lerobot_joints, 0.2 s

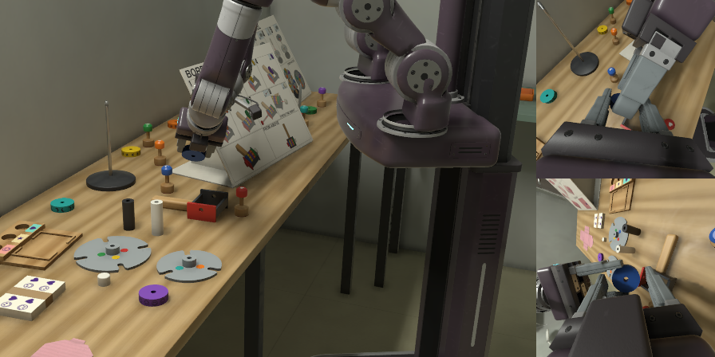R joints -4 29 33 108 119 48 -108, 468 -13 146, 42 68 -60, 13 -70 -70, 68. L joints -4 42 10 109 87 45 9, 466 2 148, 14 -72 -68, -98 1 -21, 49. Torso joints 695. Base. Camera 461 1453 643, -10 -93 -36, -100 9 2
{"right_j1.pos": -4.3, "right_j2.pos": 29.0, "right_j3.pos": 32.9, "right_j4.pos": 108.4, "right_j5.pos": 119.0, "right_j6.pos": 48.0, "right_j7.pos": -108.0, "right_grip.pos": 73, "left_j1.pos": -3.9, "left_j2.pos": 42.3, "left_j3.pos": 9.8, "left_j4.pos": 109.0, "left_j5.pos": 86.8, "left_j6.pos": 45.5, "left_j7.pos": 9.4, "left_grip.pos": 52, "t1.pos": 694.9, "forward.pos": 0.0, "left.pos": 0.0, "turn_left.pos": 0.0}

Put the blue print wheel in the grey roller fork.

{"right_j1.pos": -1.7, "right_j2.pos": 25.9, "right_j3.pos": 31.1, "right_j4.pos": 110.8, "right_j5.pos": 114.9, "right_j6.pos": 46.5, "right_j7.pos": -104.8, "right_grip.pos": 73, "left_j1.pos": -3.6, "left_j2.pos": 42.6, "left_j3.pos": 9.6, "left_j4.pos": 108.8, "left_j5.pos": 85.0, "left_j6.pos": 44.2, "left_j7.pos": 10.0, "left_grip.pos": 48, "t1.pos": 695.0, "forward.pos": 0.1, "left.pos": -0.1, "turn_left.pos": 0.0}
